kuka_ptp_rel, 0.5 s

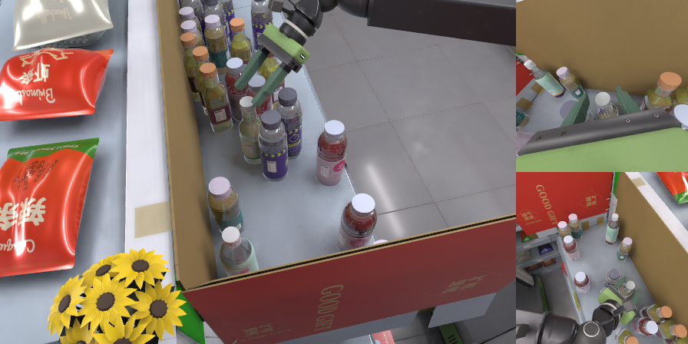R joints -58 266 50 -63 111, 380 858 227, -34 75 -57, 91 41 0, 58. Torso joints 874. Camera -248 910 809, 57 -4 -82, -19 -98 -9

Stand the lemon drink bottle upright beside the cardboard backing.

PTP_REL {A1 -2.06, A2 19.3, A3 -8.15, A4 -1.70, A5 4.77}
